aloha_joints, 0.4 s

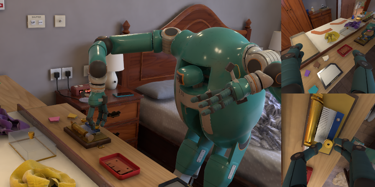R joints 81 57 -69 100 -98 83 36, 488 -182 64, 0 1 -100, -92 -39 -1, 31, tips 0 -24 146, 12 23 147, -12 24 147. L joints 12 58 34 134 -97 66 -102, 445 309 307, 76 -50 -41, -61 -78 -17, 126, tips 0 75 145, 12 -74 147, -12 -74 147. Torso joints 454. Base. Camera 1176 919 630, -61 -73 -31, -78 62 7
[0.204, 1.007, 0.599, 2.330, -1.697, 1.159, -1.775, 1.00, 0.000, 0.075, 0.145, 0.012, -0.074, 0.147, -0.012, -0.074, 0.147, 1.420, 1.000, -1.208, 1.737, -1.712, 1.448, 0.637, 0.24, 0.000, -0.024, 0.146, 0.012, 0.023, 0.147, -0.012, 0.024, 0.147, 0.454, 0.000, 0.000, 0.000]

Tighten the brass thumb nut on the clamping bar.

[0.204, 1.007, 0.598, 2.330, -1.697, 1.159, -1.775, 1.00, 0.000, 0.075, 0.145, 0.012, -0.074, 0.147, -0.012, -0.074, 0.147, 1.427, 1.006, -1.221, 1.746, -1.714, 1.435, 0.230, 0.15, 0.000, -0.018, 0.146, 0.012, 0.018, 0.147, -0.012, 0.018, 0.147, 0.454, 0.000, 0.000, 0.000]
